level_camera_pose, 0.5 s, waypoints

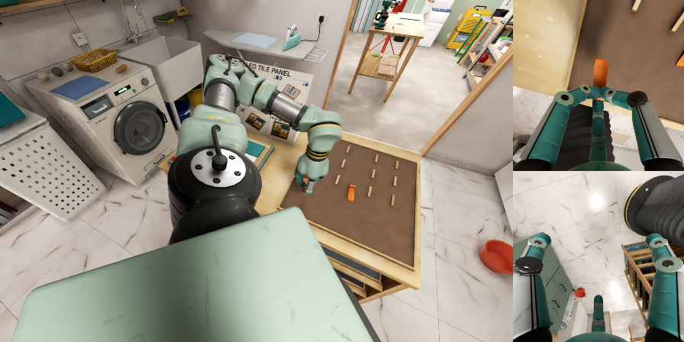R 458 376 -423, 0 100 0, -33 0 95, 142, tips 0 -82 147, 71 41 147, -71 41 147. L 165 548 393, -1 100 -2, 92 1 38, 3, tips 0 9 145, 7 -1 144, -10 -6 146. Base. Head 71 50. Camera 643, 0 76 64, 100 0 0
R615594144500600500467500595142t500500500i500500500m500500500 L541637348499600498592501538003t500500500i500500500m500500500 B500500500 E500500

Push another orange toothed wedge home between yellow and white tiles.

R614594144500600500467500595142 L504637364497600495597504524000t500492496i489497495m515512489
